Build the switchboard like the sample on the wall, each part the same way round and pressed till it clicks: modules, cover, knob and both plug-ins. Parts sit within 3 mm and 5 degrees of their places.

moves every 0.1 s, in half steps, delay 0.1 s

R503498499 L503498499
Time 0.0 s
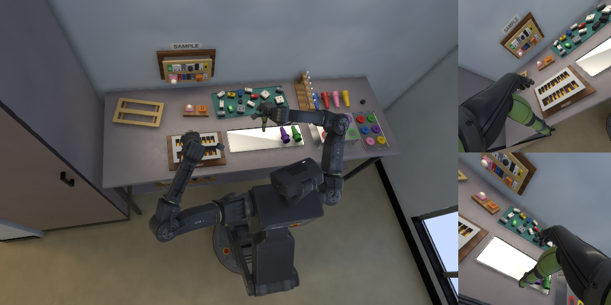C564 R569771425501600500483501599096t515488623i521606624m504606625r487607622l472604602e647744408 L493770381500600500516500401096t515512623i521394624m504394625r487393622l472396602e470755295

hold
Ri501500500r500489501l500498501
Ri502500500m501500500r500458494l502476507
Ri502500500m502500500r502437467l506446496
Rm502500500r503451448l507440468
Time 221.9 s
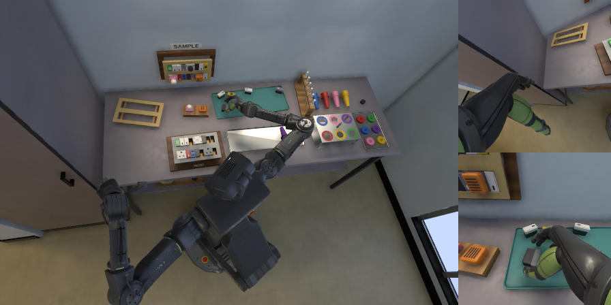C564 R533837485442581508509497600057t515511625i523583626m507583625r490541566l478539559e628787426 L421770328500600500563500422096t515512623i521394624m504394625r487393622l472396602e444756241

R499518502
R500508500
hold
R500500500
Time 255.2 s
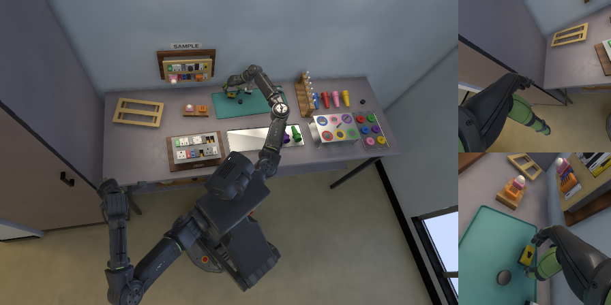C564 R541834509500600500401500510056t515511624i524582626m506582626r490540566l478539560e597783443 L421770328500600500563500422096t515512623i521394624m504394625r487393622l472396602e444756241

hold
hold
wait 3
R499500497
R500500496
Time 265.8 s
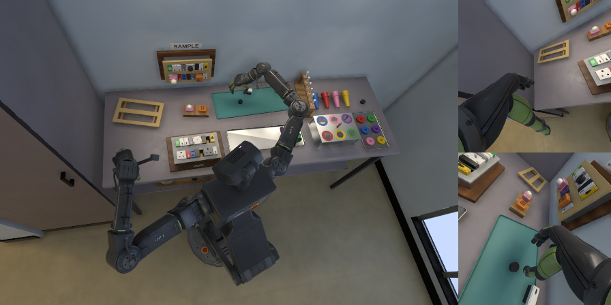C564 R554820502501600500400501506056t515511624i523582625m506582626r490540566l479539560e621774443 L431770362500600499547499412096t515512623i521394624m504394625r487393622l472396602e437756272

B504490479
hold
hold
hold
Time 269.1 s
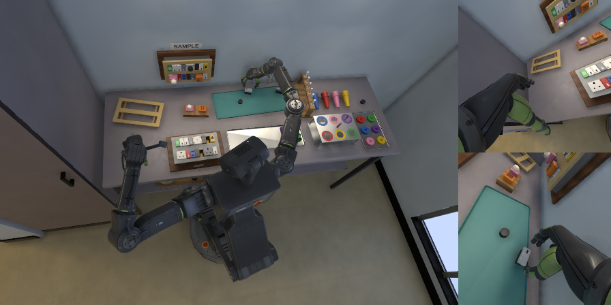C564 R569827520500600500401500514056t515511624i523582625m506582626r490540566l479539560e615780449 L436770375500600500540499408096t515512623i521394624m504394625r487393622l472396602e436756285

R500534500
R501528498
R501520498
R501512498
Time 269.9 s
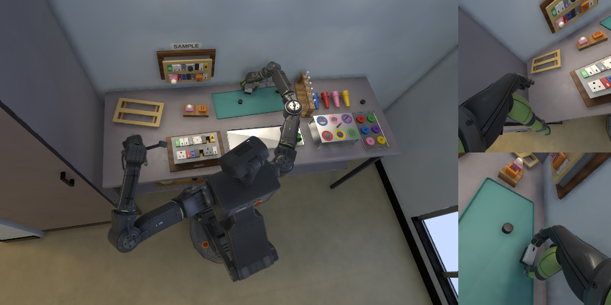C564 R568835520500600500401500513056t515511624i523582625m506582626r490540566l479539560e615784450 L436770375500600500540500408096t515512623i521394624m504394625r487393622l472396602e436756285

hold
R500498500t500512500i500488500m500488500
Re494492503
Rt500511500i500488500m500487500
R501498498t501507498i500497499m500497498l500500499
Rt502527493i499490497m500490495r500500497l500501498
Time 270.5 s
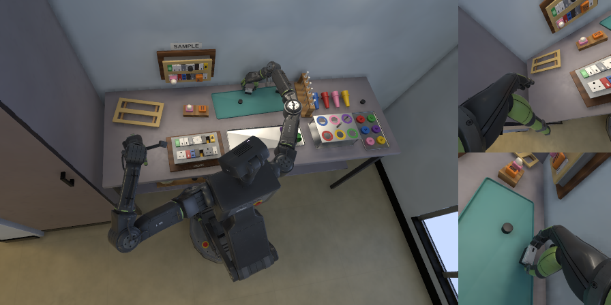C564 R568835520500600500401500513042t515516625i524573626m506574626r490540566l479539560e614783450 L436770375500600500540499408096t515512623i521394624m504394625r487393622l472396602e436756285

Rt504544484i498482494m499482492l501500497
Rt505546481i497477493m499478491r500500497l501501497
R501494498t505546481i497475493m499476491r500500497
R501470498r500500497l501500498
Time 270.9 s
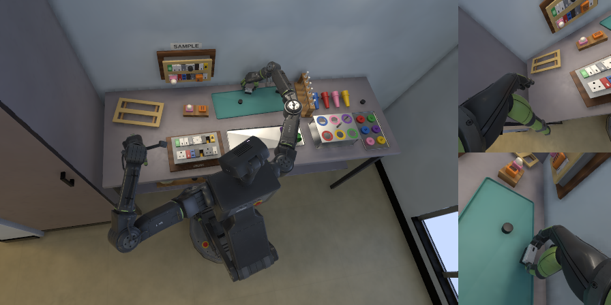C564 R568835520500600500401500513040t515519624i523574625m505574625r490540563l479539557e614783450 L436770375500600500540499408096t515512623i521394624m504394625r487393622l472396602e436756285

R500440496r500500497l500500498
R493412487500494500500r500500497l500500498
R485400472498484499500
R464422443500468500500r500501497l500501498
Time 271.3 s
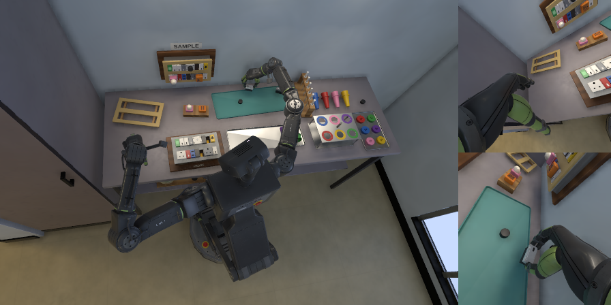C564 R568824519500600500401500511039t515519624i523574625m505574625r490540560l479540554e614779449 L436770375500600500540499408096t515512623i521394624m504394625r487393622l472396602e436756285

R444456412500450500500e513472493
R435482399500442500500
R433492395500440500500r499501499l500501499
R433496395500438500500
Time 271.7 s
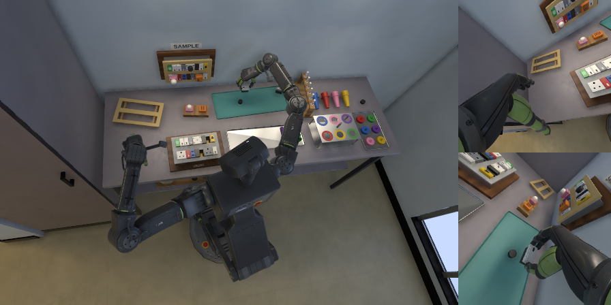C564 R557813503500600500402500479039t515519624i523574625m505574625r490541557l479541552e616773448 L436770375500600500540499408096t515512623i521394624m504394625r487393622l472396602e436756285

R432498393498438499500e479494505
R434496393498440499500r500501499e472492506
R431494394497438501500e461492507
R433496395497438501500e451494508
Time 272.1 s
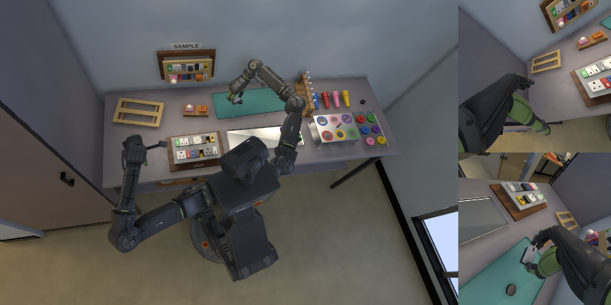C564 R544813483501600500418501442039t515519624i523574625m505574625r490542557l478542552e613772449 L436770375500600500540499408096t515512623i521394624m504394625r487393622l472396602e436756285

R432496393499438502500e444496509
R434496393500440500500e435496507
R434496396500440500500e427490502
R434496396498440499500
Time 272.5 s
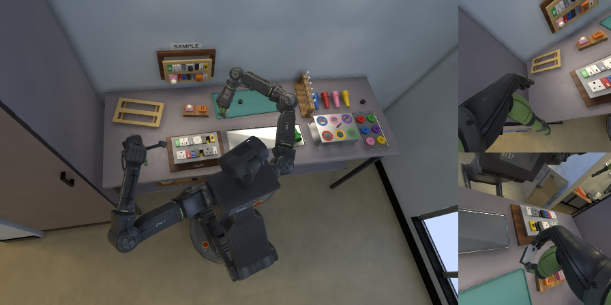C564 R528812458500600500458500409039t515519624i523574625m505574625r490542556l478542551e601770450 L436770375500600500540499408096t515512623i521394624m504394625r487393622l472396602e436756285

R435496394498440499500
R436502397499442502500e406498490
R442510407499446502500e409502484
R462528435499464502500e434510488
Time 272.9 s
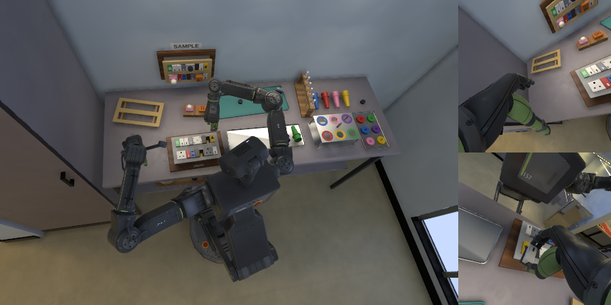C564 R513812435501600500502500400039t515519624i523574625m505574625r490542556l478542551e581769449 L436770374500600500540499408096t515512623i521394624m504394625r487393622l472396602e436756285

R482540466500482500500
R498528490500494500500
R503510499
hold
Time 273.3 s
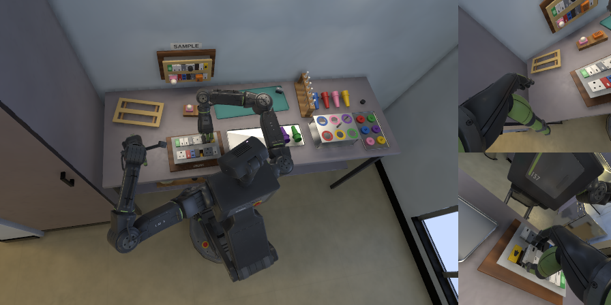C564 R508818426501600500520500402039t515519624i523574625m505574625r490542556l478542551e572772448 L436770374500600500540499408096t515512623i521394624m504394625r487393622l472396602e436756285

hold
hold
R501498498499500497500t504546480i498475492r500501500
R501500498500498496500
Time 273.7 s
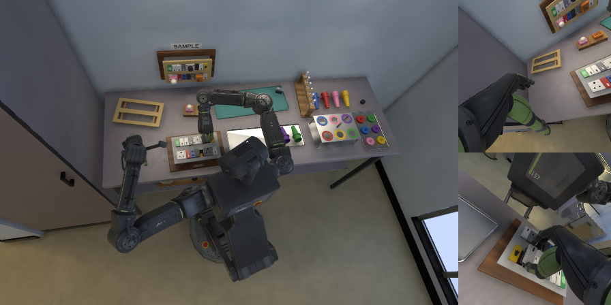C564 R508818426500600500520500402039t515519624i523574625m505574625r490542556l478542551e572772448 L436770374500600500540500408096t515512623i521394624m504394625r487393622l472396602e436756285

R501508498
R503516499
R504518500
R504518502
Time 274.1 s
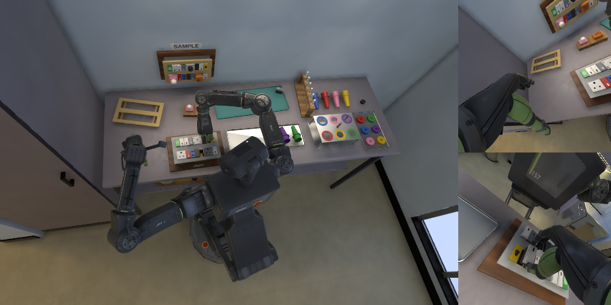C564 R507820426503600500521499402039t514520624i523573625m505574625r490543556l478542551e571773448 L436770374501600500540500408096t515512623i521394624m504394625r487393622l472396602e436756285

R502518501
R501518498
R503518499
R503518499
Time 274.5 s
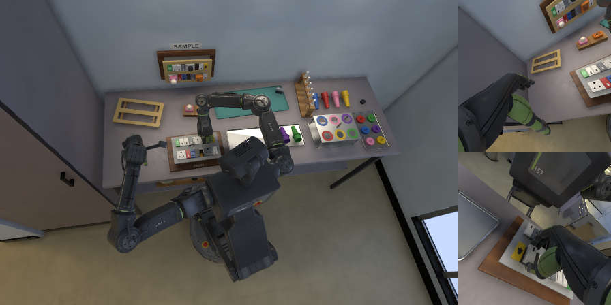C564 R507825426503600500521499402039t514520624i523574625m505574625r490543556l478542551e571775448 L436770375500600500540499408096t515512623i521394624m504394625r487393622l472396602e436756285

R502518501e496504500
R502524501
R502526501
R502526501
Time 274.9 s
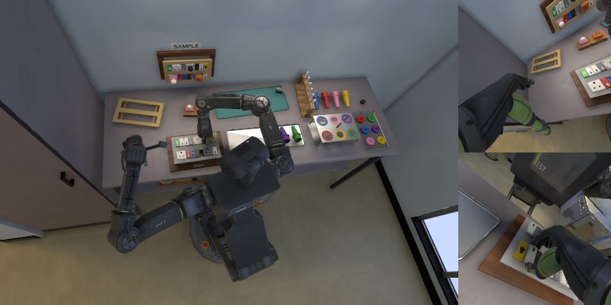C564 R507828426502600500520499402039t514520624i523574625m505574625r490543556l478542551e571777448 L436770374500600500540500408096t515512623i521394624m504394625r487393622l472396602e436756285

R502532501
R503538504
R501534503
hold
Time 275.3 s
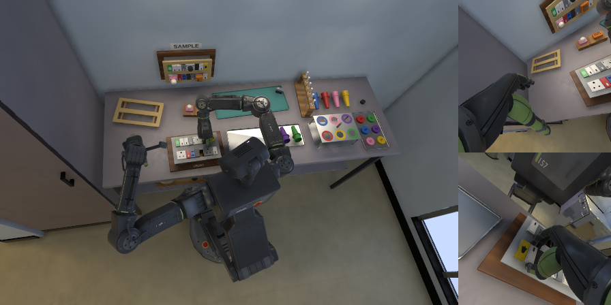C564 R508830426502600500520499402039t514519624i523573625m505573624r490543556l478542551e571778448 L436770374500600500540500408096t515512623i521394624m504394625r487393622l472396602e436756285

hold
R501512503499500497500t502525494i499488498m501488497
R500500500t500501500i500500501m500499500
R500500500t500498500i500502500m500502500
R503496499t500496500i500504500m499504500
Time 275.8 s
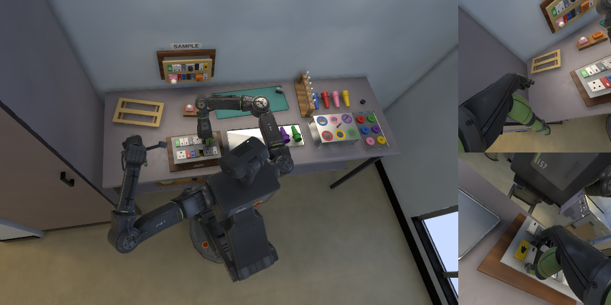C564 R507830426503600500520499402041t514518624i524574625m505574625r490543556l478542551e570778448 L436770374500600500540500408096t515512623i521394624m504394625r487393622l472396602e436756285

R503470499t500491500i500508500m500508500r500499502l500499501e499482497
R509444505500506500500t500493500i500508500m501508500r500500504l500498504e508466497
R534444529502530501500t500497500i500503500m501503500r500498506l500499503e556466509
R565458556501556503500t501502500r500499503l501498503e607480520
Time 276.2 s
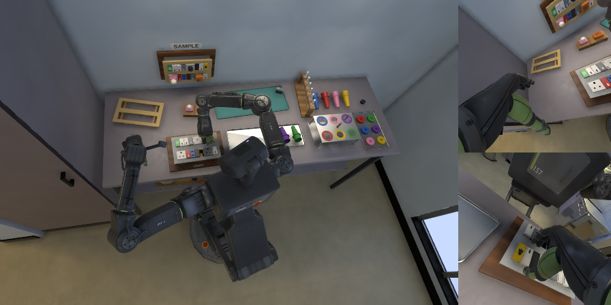C564 R508823427503600500516499401058t514509624i524582625m505583625r490542559l478540554e571775448 L436770374501600500540499408096t515512623i521394624m504394625r487393622l472396602e436756285

R584476573499572502500r500500502l501499504e636490516
R588490577499578502500r500500502e638492504
R587498576500578500500l500501503
R586498574500578500500r500500502l500500502
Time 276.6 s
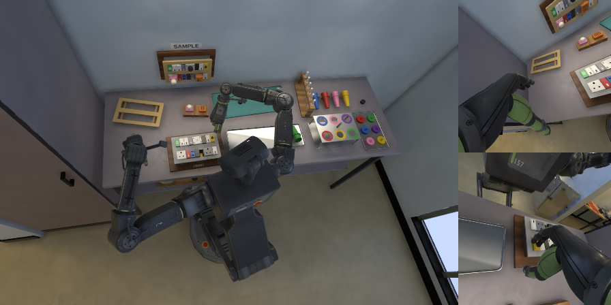C564 R526819442502600499463499407055t515512624i524581625m506581625r490541563l479539558e598771451 L437770375500600500540499408096t515512623i521394624m504394625r487393622l472396602e436756285

R587498576502578501500r500500502
R587498576502578501500e612502461
R588498577503578499500r500499501e603498454
R587498575501578498500r500499501e589504454
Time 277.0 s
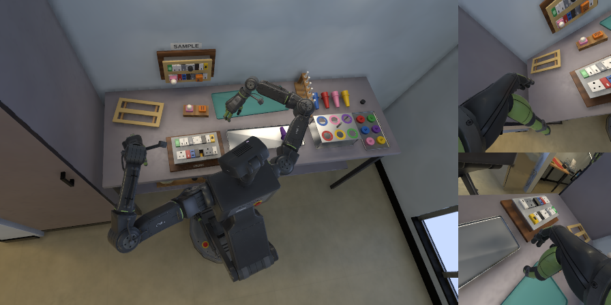C564 R541819457501600498422500438055t515512624i524581625m506581625r490541565l478539560e625773445 L436770374501600500540500408096t515512623i521394624m504394625r487393622l472396602e436756285

R587498575500578500500e581510452
R587498576502578501500e570510453
R587498576503578499500e560510454
R585498576503578499500e548510460
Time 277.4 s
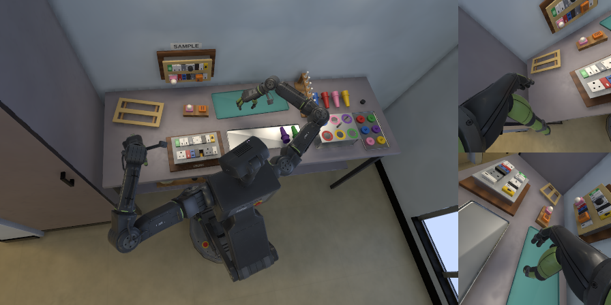C564 R563819475500600498400500499055t515512624i524581625m506581625r490540566l478539560e643774435 L436770374500600500540500408096t515512623i521394624m504394625r487393622l472396602e436756285

R585498576503578499500e539508464
R585498576501578498500
R585496576501578498500
R584496577503578499500
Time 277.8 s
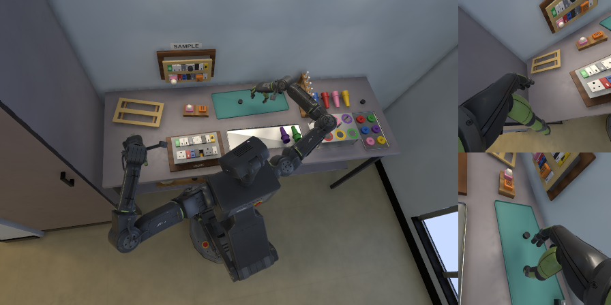C564 R579819490500600499413501549055t515512624i524581625m506581625r490540566l478539560e652777427 L437770374500600500540500408096t515512623i521394624m504394625r487393622l472396602e436756285

R584498577503580499500
R584498577501580498500
R585498576501578498500e487486511
R582498576501578498500e479482518
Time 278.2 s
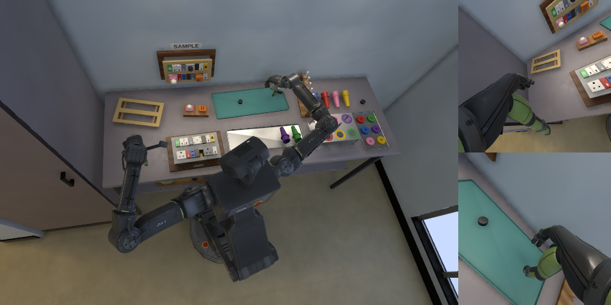C564 R599819508500600499461501592055t515512624i524581625m506581625r490540566l478539560e653777425 L437770374500600500540500408096t515512623i521394624m504394625r487393622l472396602e436756285

R580500575501578498500e467478528
R576510571501574498500
R555528551502552496500
R526544527500528496500
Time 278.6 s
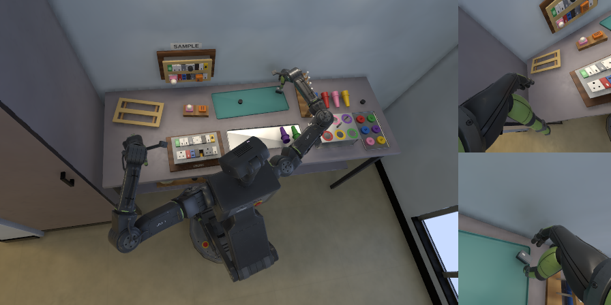C564 R617820524499600500515500599055t515512624i524581625m506581625r490540566l478539560e647774430 L437770375500600500540500408096t515512623i521394624m504394625r487393622l472396602e436756285

R510532512501512498500
hold
hold
hold
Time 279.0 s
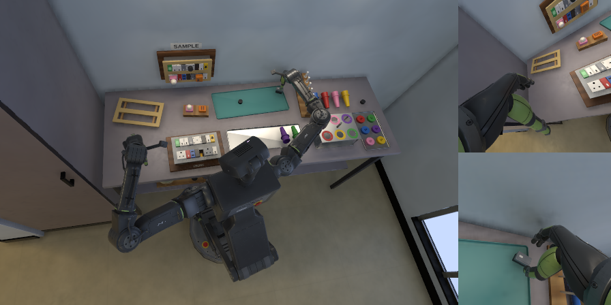C564 R619826526500600500523500597055t515512624i524581625m506581625r490540566l478539560e645775433 L437770375500600500540500408096t515512623i521394624m504394625r487393622l472396602e436756285

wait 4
R498498499
hold
R498500499
hold
hold
